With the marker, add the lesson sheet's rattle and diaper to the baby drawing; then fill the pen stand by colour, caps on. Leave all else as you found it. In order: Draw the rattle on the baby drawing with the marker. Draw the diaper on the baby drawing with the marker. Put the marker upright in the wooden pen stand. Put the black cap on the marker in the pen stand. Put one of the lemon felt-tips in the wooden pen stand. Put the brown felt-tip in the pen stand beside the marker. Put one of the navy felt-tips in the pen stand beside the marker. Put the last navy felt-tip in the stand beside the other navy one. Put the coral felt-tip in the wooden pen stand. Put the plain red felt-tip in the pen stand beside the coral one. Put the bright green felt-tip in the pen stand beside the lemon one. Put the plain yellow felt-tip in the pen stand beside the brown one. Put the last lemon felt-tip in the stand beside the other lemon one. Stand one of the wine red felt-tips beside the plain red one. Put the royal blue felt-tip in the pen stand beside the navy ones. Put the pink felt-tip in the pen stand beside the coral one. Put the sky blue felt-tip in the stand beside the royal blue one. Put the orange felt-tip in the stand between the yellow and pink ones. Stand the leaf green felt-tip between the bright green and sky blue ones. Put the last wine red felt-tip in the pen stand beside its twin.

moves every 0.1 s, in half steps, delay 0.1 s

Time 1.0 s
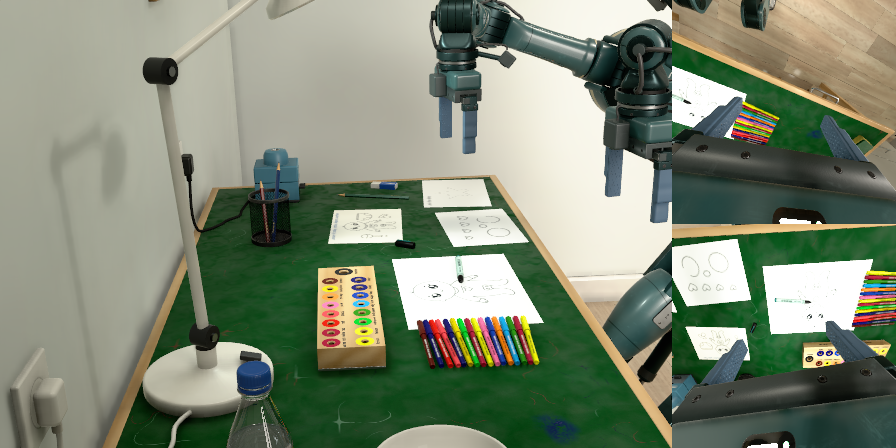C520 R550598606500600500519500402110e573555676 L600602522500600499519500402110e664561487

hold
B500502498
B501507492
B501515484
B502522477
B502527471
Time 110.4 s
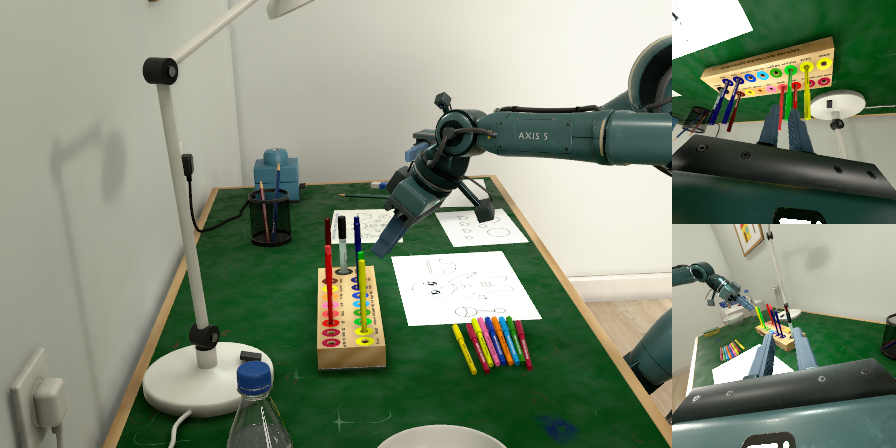C520 R534611635441500419419500559026e634622710 L516617535456588516446488417014e600566480

L540518528453528467500
L540526528452530466500
L539530527453532467500
L537532525453530467500
L539532527452530466500e459488588
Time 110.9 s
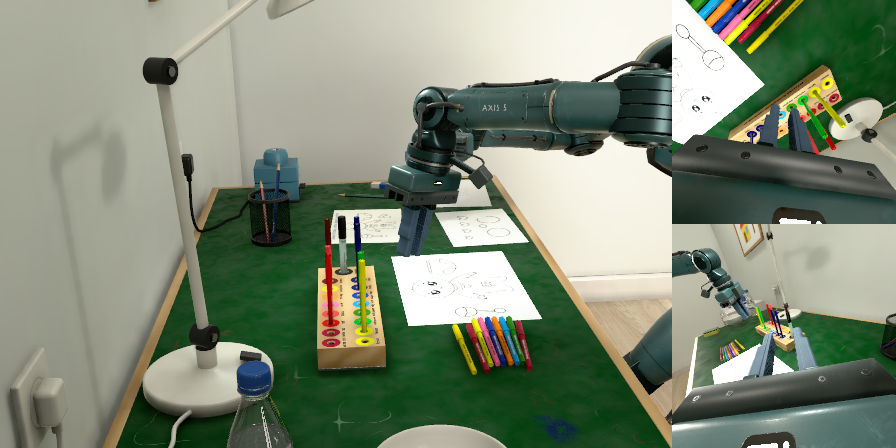C520 R534611635441500419419500559026e634622710 L526624542485597482421477444014e588562498

L539530529453530467500
L537530528451530469500
L537532528451530469500
L537530528453530467500
L533534524454530469500
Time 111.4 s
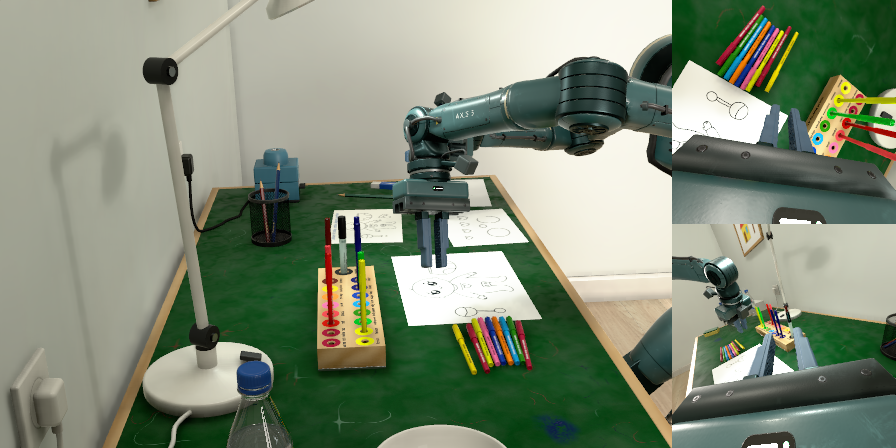C520 R534611635441500419419500559026e634622709 L536632550502582442403487478014e580564524

L526544514456528470500
L518542502464522476500
L510536496476516484500e497528541
L504524493486510491500
hold
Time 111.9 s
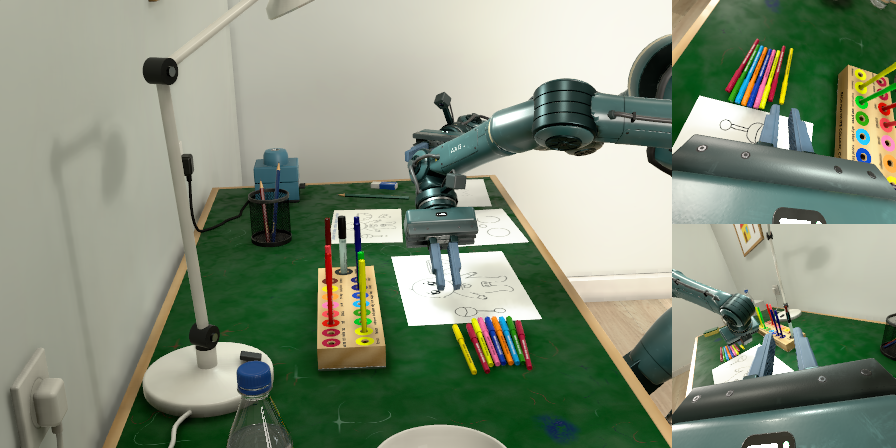C520 R534611635441500419419500559026e634622709 L539641550504564424400500495014e578573539

hold
hold
L500506494
L500512486
L501520472
L501526463
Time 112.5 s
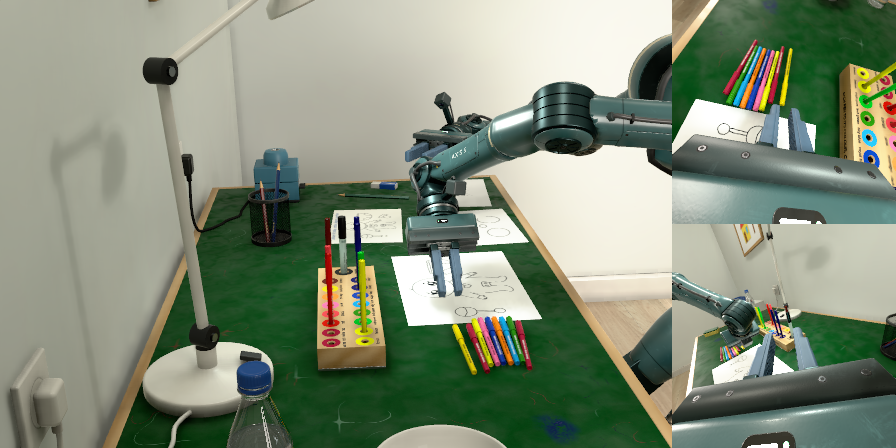C520 R534611635441500419419500559026e634622709 L540643548504564423400500495014e577574536

L503530462
L503528465
L502522470
L502516479
L500510486
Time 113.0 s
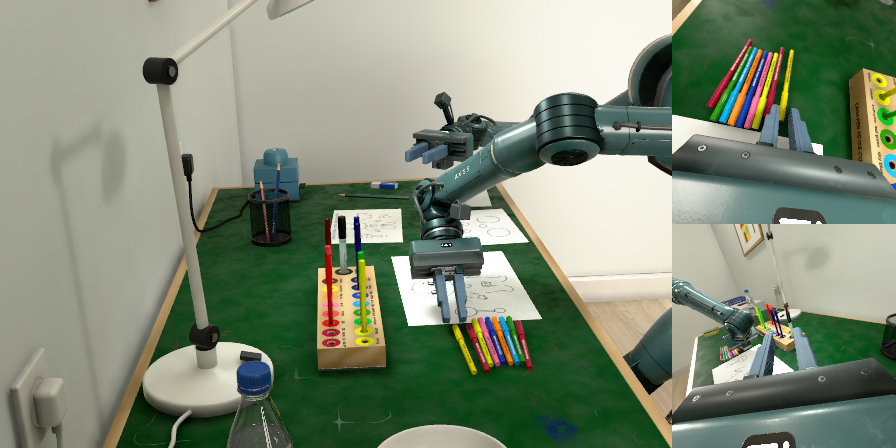C520 R534611635441500419419500559026e634622709 L540650539504564423400500495014e577576530

L500506492
hold
L499500499
hold
hold
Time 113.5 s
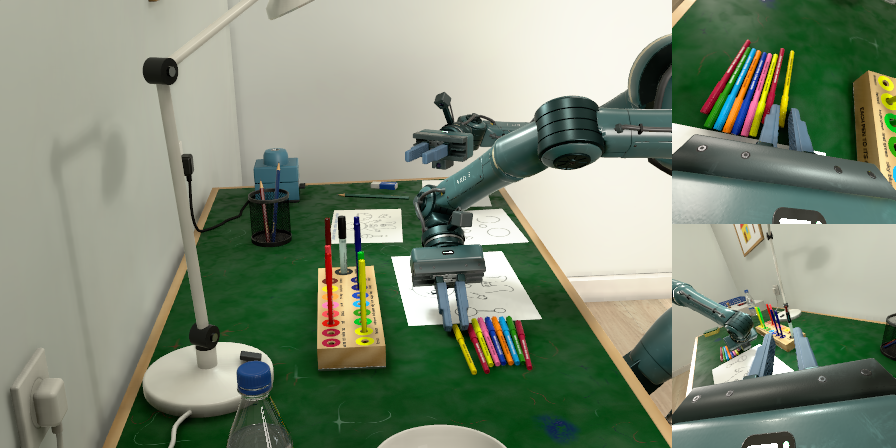C520 R534611635441500419419500559026e634622709 L540651537504564423400500495014e577577529

L500500500500500500486
hold
hold
hold
L501498501
